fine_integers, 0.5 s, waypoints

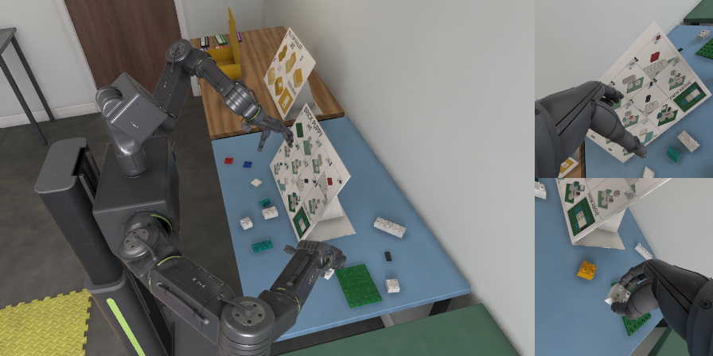R 506 -167 81, -2 0 -100, 75 66 -1, 26, tips 13 20 104, 19 59 105, 5 58 105, -8 34 49, -18 34 44. L 435 188 266, 0 0 -100, -100 0 0, 81, tips 13 10 103, 18 -89 104, 3 -90 105, -11 -90 102, -24 -88 86. Base. Camera 279 -801 1020, 9 74 -66, 98 -17 -6
50574,-16746,8110,-12832,-28513,115,2570,1259,2016,10429,1949,5853,10525,462,5839,10501,-828,3360,4899,-1803,3411,4424,43484,18806,26627,22209,-22201,-22,8060,1264,1037,10329,1773,-8906,10425,334,-8956,10524,-1055,-9010,10211,-2365,-8793,8571,0,0,0

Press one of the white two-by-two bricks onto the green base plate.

60012,-21896,4500,-21550,-22852,14,1105,1512,4889,9323,1791,4263,10029,434,4346,9901,-828,3458,4726,-1808,3513,4246,43505,18832,26616,22215,-22205,-16,8060,1264,1037,10329,1773,-8906,10425,334,-8956,10524,-1055,-9010,10211,-2365,-8793,8571,0,-1,0
